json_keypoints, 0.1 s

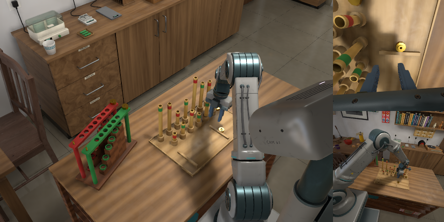R 438 -395 96, 0 12 -99, -100 -10 -1, 36. Base. Camera -96 516 1119, 49 -53 -69, -74 -68 0
{"arm": {"points": [438.1, -409.9, 215.1, 466.0, -392.7, 96.3, 410.3, -398.0, 95.6]}, "base": [0.0, 0.0, 0.000]}

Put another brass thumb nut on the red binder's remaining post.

{"arm": {"points": [427.9, -437.5, 200.5, 456.6, -401.5, 86.2, 400.7, -405.2, 84.7]}, "base": [-0.1, 0.0, 0.001]}
